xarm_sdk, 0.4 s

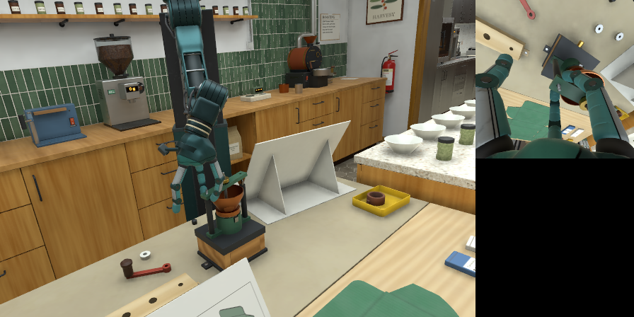R 524 13 1007, -4 5 -100, -56 83 7, 69, tips 0 -81 152, 20 12 156, -20 12 156. Base. Camera 1247 50 1334, -95 7 -32, 10 99 -8
arm.set_servo_cartesian([524.4, 13.2, 1007.0, 176.1, -0.1, -145.8])
arm.set_gripper_position(395)
arm.move_thumb(0.0, -81.2, 152.4)
arm.move_index(20.3, 11.7, 156.0)
arm.move_middle(-20.1, 11.6, 156.2)
base.move(0.0, 0.0, 0.0)

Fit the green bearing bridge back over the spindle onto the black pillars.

arm.set_servo_cartesian([524.4, 12.7, 1007.0, 176.1, -0.2, -145.8])
arm.set_gripper_position(305)
arm.move_index(5.2, 2.7, 153.1)
arm.move_middle(-3.7, 2.4, 151.8)
base.move(0.1, 0.0, 0.0)
